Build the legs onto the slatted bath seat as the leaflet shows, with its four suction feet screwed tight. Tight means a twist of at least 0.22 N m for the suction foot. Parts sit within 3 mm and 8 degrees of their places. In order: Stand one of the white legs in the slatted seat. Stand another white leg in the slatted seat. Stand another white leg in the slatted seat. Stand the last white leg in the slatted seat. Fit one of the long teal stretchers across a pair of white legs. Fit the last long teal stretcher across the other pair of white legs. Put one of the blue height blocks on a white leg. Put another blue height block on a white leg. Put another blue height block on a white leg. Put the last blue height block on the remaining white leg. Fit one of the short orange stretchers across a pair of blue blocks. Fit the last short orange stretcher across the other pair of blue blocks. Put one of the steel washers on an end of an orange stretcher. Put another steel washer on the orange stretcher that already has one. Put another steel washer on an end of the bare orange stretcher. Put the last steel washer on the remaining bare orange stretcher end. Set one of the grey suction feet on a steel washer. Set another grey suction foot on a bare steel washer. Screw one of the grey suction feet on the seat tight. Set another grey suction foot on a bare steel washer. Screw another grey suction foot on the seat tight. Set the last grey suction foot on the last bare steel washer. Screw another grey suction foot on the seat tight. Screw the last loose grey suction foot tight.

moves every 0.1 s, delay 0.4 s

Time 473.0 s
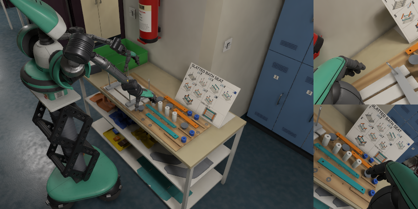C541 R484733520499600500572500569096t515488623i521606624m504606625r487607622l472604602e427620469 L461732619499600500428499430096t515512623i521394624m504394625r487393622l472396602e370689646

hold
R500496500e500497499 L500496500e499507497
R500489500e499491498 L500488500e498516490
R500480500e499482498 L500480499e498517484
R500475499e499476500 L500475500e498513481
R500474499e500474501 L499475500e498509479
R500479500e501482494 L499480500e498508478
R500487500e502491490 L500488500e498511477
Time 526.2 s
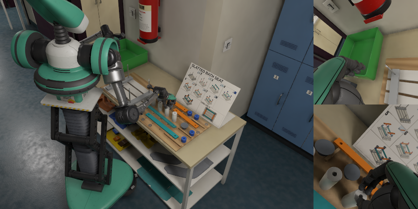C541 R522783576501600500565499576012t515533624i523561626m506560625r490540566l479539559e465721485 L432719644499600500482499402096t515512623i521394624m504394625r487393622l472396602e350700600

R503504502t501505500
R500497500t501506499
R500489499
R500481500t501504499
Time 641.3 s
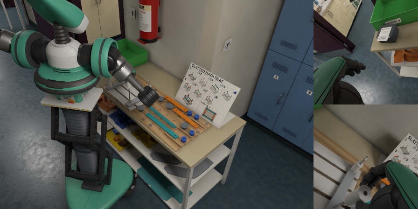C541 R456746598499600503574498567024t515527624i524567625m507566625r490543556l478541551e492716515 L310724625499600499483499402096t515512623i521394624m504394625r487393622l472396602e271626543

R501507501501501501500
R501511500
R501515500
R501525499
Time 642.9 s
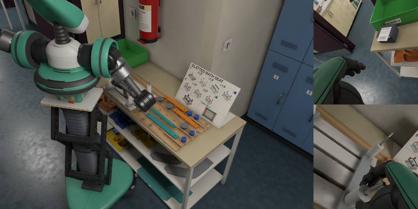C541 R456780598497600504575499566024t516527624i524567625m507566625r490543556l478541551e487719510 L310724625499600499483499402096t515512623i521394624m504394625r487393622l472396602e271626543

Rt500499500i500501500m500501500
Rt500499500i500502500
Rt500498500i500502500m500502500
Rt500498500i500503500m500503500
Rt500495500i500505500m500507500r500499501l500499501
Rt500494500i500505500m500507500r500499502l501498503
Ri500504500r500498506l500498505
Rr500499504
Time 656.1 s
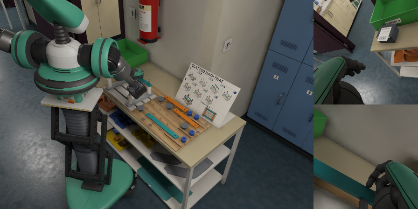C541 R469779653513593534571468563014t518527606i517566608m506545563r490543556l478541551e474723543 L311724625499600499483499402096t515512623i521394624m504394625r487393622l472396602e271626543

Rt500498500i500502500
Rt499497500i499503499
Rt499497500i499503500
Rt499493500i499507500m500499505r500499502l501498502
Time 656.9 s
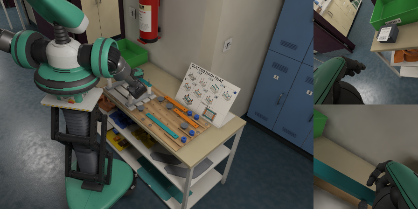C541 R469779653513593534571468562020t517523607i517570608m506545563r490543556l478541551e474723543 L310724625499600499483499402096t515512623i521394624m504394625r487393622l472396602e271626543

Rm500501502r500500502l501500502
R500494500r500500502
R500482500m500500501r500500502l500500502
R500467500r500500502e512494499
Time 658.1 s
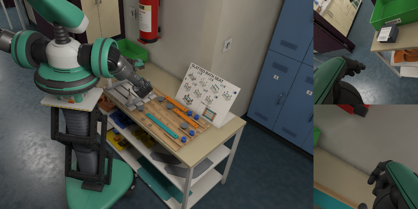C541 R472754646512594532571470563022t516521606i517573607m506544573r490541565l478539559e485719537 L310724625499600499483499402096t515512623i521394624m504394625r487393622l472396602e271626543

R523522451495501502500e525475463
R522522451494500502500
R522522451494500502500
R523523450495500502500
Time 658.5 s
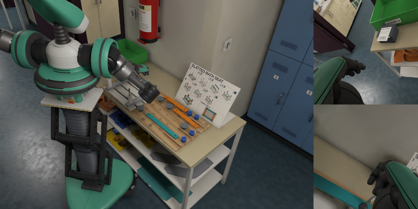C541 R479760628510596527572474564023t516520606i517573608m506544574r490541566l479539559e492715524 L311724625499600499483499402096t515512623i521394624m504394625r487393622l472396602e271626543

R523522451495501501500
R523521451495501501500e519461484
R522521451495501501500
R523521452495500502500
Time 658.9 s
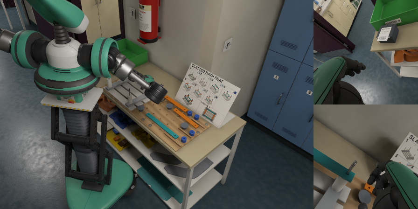C541 R488769608507598520573481566024t516520606i517573608m506544574r490541566l479539560e502704509 L310724625499600499483499402096t515512623i521394624m504394625r487393622l472396602e271626543

R522522452495500502500
R523521451495500501500
R523521450494501501500
R523521451494501502500
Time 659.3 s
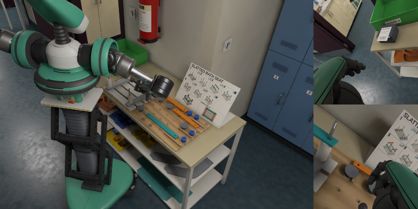C541 R498779585505599513574488566024t516520606i517573608m506544574r490541566l479539560e511685501 L311724625499600499483499402096t515512623i521394624m504394625r487393622l472396602e271626543

R522522452495500502500
R520519457496500501500
R516515465496500501500
R510509478
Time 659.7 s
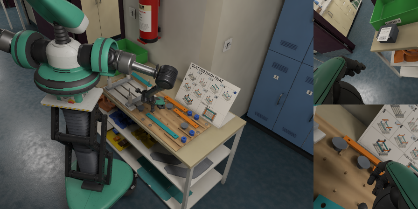C541 R506788565502600505574495567024t516520606i517574608m506544574r490541566l479539560e515673504 L310724625499600499483499402096t515512623i521394624m504394625r487393622l472396602e271626543

R504504489
hold
hold
hold
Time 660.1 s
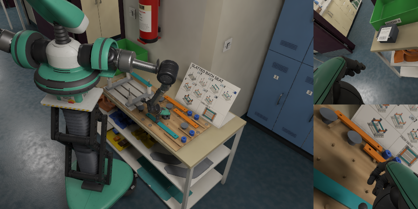C541 R513795550500600501574499567024t516520606i517574608m506544574r490541566l479539560e515670505 L311724625499600499483499402096t515512623i521394624m504394625r487393622l472396602e271626543

R498507501499501500500e497509494
R495514501499501501500e494518486
R495521501
R498522498
R499519499
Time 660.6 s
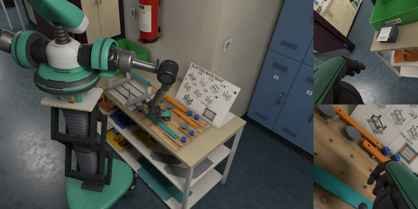C541 R513795549500600500574499567024t516520606i517574608m506544574r490541566l479539560e515670505 L310724625499600499483499402096t515512623i521394624m504394625r487393622l472396602e271626543

R499513500
R500507500
hold
hold
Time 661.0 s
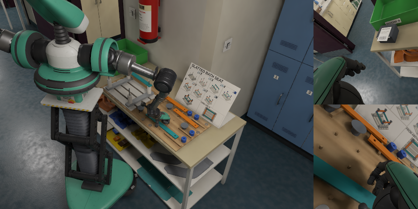C541 R512803549499600500575501566024t516520606i517574608m506544574r490541566l479539560e511681497 L311724625499600499483499402096t515512623i521394624m504394625r487393622l472396602e271626543

Rt500503500i500498501
Rt501508500i501492501
Rt501512500i501489501
Rt501510500
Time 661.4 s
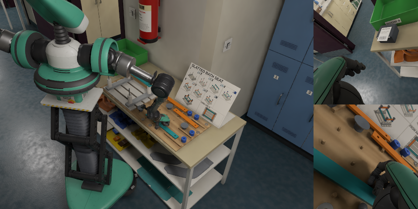C541 R512806549500600500575500566023t516520606i517573607m506544574r490541566l479539560e510683496 L310724625499600499483499402096t515512623i521394624m504394625r487393622l472396602e271626543

Rt500497499i500501499
Rt500499498i500499498m500500497r500500497l500500498
Rt500500498i501498498
R499498499t500503499i500496499m500500497r500500497l501500497
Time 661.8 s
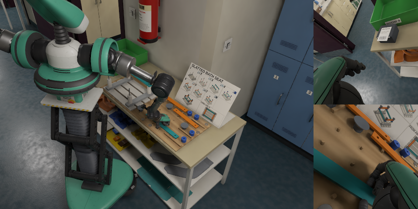C541 R512805550500600500575500566014t517526607i517568608m506544574r490541566l479539560e510683496 L310724625499600499483499401096t515512623i521394624m504394625r487393622l472396602e271626543

R499493499m500500497r500500497l501501497
R500487500t500504499i500496499m500500497
R501482501i501496499m500500497r500500497l500500498
R501478501m500500497r500500497l500500498
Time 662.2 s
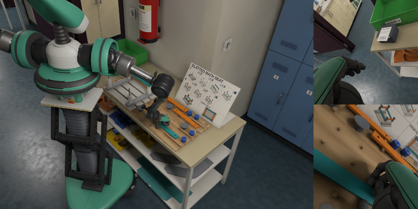C541 R512806549500600500575500566015t517526606i517568606m506544571r490541563l479539558e510683496 L311724625499600499483499402096t515512623i521394624m504394625r487393622l472396602e271626543

R500478502i501495499m500500497l500500498
R500485501m500500497r500501497l500501498
Rm500500497l500501498
hold
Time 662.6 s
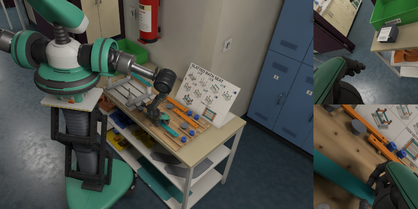C541 R511799549500600500575500566014t517526606i518568607m506544567r490540560l479540554e513675501 L310724625499600499483499402096t515512623i521394624m504394625r487393622l472396602e271626543

Rt501504499m500501498r499501499l500501499
R500498500
R500489502
R498478505500500499500
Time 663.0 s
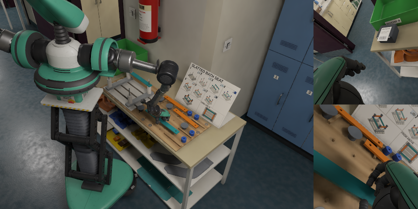C541 R511795549500600500575501566014t517526606i518567608m506544564r491541557l479541552e515671505 L310724625499600499483499402096t515512623i521394624m504394625r487393622l472396602e271626543

R491469515e506471531
R482466525e503475525
R473471535e502490510
R466479538500500500500e499510491
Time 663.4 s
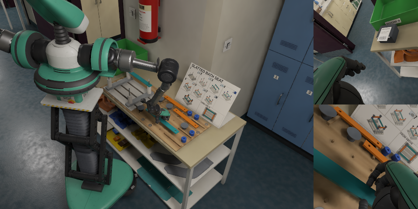C541 R511791550500600500575500566015t517526606i518567608m506545562r490542556l478541551e517666510 L311724625499600499483499401096t515512623i521394624m504394625r487393622l472396602e271626543

R463485539e497530475
R463484540e491547463
R464484540
R464484539501501500500
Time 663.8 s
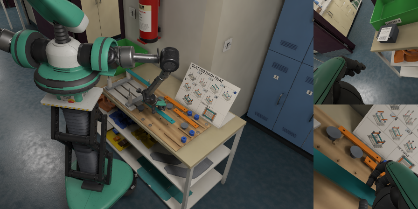C541 R501780563501600500575500566015t518526606i518567608m506545562r490542556l478541551e517661515 L310724625499600499483499401096t515512623i521394624m504394625r487393622l472396602e270626543

R462483540
R460483539
R459482538
R458482537
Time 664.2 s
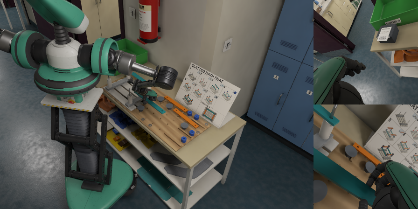C541 R489774577501600500575500566015t518526606i518567608m506545562r490542556l478541551e514677503 L311724625499600499483499401096t515512623i521394624m504394625r487393622l472396602e271626543

R458482536e470542534
R458483534e469536539
R457482533e468530541
R456482531
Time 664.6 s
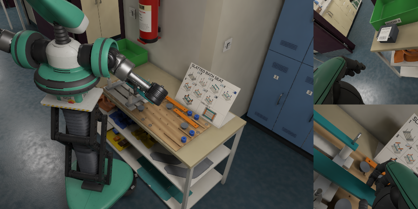C541 R473767593501600500576499565015t518526606i518567608m506545562r490542556l478541551e502702504 L310724625499600499483499402096t515512623i521394624m504394625r487393622l472396602e271626543

R456481531
R456484530
R458496528
R463510524
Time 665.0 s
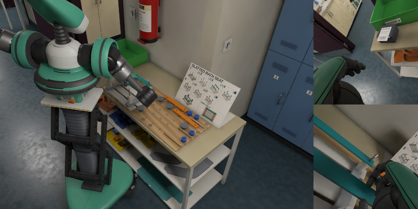C541 R456759607501600501576499565015t518526606i518567608m506545562r490542556l478541551e489718519 L311724625499600499483499401096t515512623i521394624m504394625r487393622l472396602e271626543

R476521515e481504515
R490524506
R499517500
R501507499
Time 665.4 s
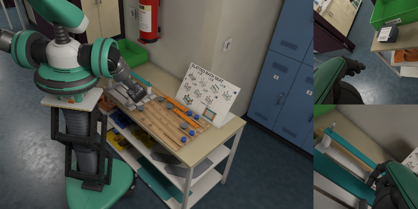C541 R439756619501600500576499565015t518526606i518567608m506545562r490542556l478541551e474725536 L310724625499600499483499401096t515512623i521394624m504394625r487393622l472396602e271626543

hold
hold
R501498502499499501500
R501497503499498501500
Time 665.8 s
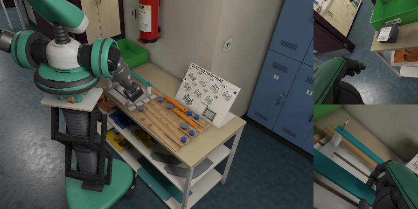C541 R434763622501600501576499565015t518526606i518567608m506545562r490542556l478541551e469727540 L310724625499600499483499401096t515512623i521394624m504394625r487393622l472396602e271626543

R502497503
hold
hold
hold
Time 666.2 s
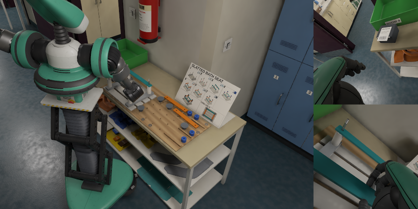C541 R435763623500600500575500566015t518526606i518567608m506545562r490542556l478541551e469726540 L310724625499600499483499401096t515512623i521394624m504394625r487393622l472396602e271626543

R499503499499500501500
R499507498
R500510499
R500511499
R500516500
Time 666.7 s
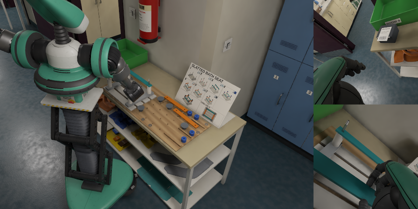C541 R435763623500600500575500567015t518526606i518567608m506545562r490542556l478541551e470726540 L310724625499600499483499402096t515512623i521394624m504394625r487393622l472396602e271626543

R500520500
R500523500
R500523499
R500519499
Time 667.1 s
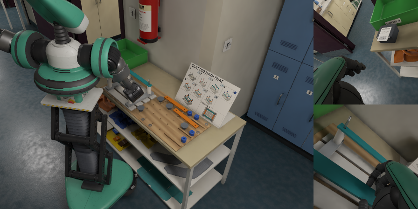C541 R435767622499600499575501567015t518526606i518567608m506545562r490542556l478541551e469727539 L310724625499600499483499402096t515512623i521394624m504394625r487393622l472396602e271626543

R500514499
R500507500
hold
R500500500
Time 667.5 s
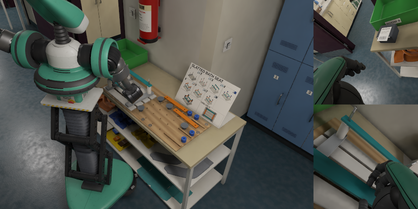C541 R435777623499600499575501567015t518526606i518567608m506545562r490542556l478541551e468728537 L310724625499600499483499402096t515512623i521394624m504394625r487393622l472396602e271626543

hold
Rt499503499i500496498r500501499
Rt500501500i500499500r500501500
Rt500499500i500501500r500499500
Rt500498500r500499500
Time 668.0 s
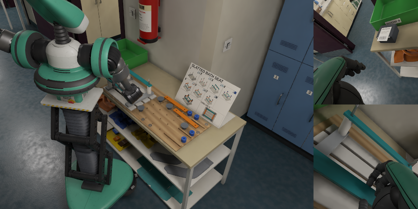C541 R435779623499600499575501567015t518526606i518567608m506545562r490542556l478541551e467728537 L310724625499600499483499402096t515512623i521394624m504394625r487393622l472396602e271626543

Rt500498500i500502500
Rt500497500i500502500
Rt499495500i499506500m500499502r500500502l500499501
Rt499495500i499506500m500499506r500499504l500499504
Rt499496500m500498507l500499503
Rm500499507r500499506l501499506
Rm500500506
Rr500500504l501499504
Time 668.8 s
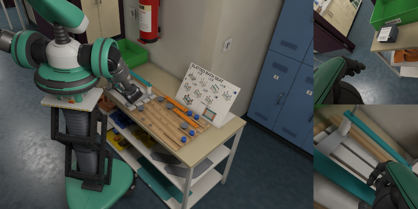C541 R435779623499600499575501567021t517522607i517571608m506545563r490541557l478541551e467728537 L310724625499600499483499402096t515512623i521394624m504394625r487393622l472396602e271626543

R500498500r500500502
R500491500r500500502
R500483500m500500501e505497503
R500479500
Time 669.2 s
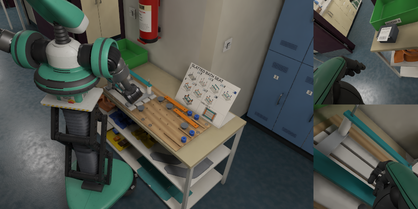C541 R435779623499600499575501567026t516518607i516576608m506543572r490540563l479539558e467728537 L310724625499600499483499402096t515512623i521394624m504394625r487393622l472396602e271626543

R500480500
R500488500
R500495500
R500499500
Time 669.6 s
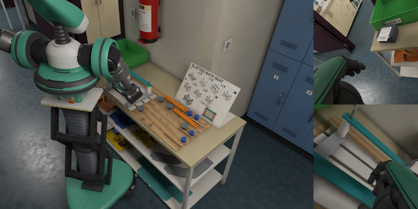C541 R435776623499600499575501567026t516518607i516576608m506543574r490540566l479539559e468728537 L310724625499600499483499402096t515512623i521394624m504394625r487393622l472396602e271626543

hold
hold
Rt500499503i500503505m500500504
Rt502491513i501513514m499502521
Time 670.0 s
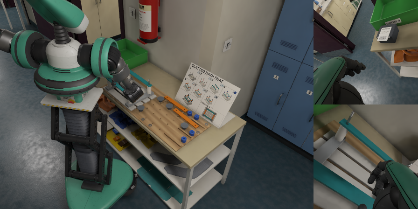C541 R435771622499600499575501567026t516518607i516576608m506543574r490540566l479539559e469727538 L310724625499600499483499402096t515512623i521394624m504394625r487393622l472396602e271626543

Rt502481517i503523516m498523542
Rt497475512i506523510m499555544
Rt498480504i506515502m501553527
Rt499488500m502536509
Rt500495499i502502499m501517500
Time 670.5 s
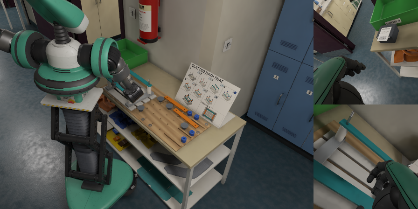C541 R435771622499600499575501567044t518509619i517590622m505546598r490540566l479539559e469727538 L310724625499600499483499402096t515512623i521394624m504394625r487393622l472396602e271626543

hold
R500498500t499503501i501498500m500498499
R500489500t499509501i501493500m500489500
R500476500t500514501i501491500m500488500
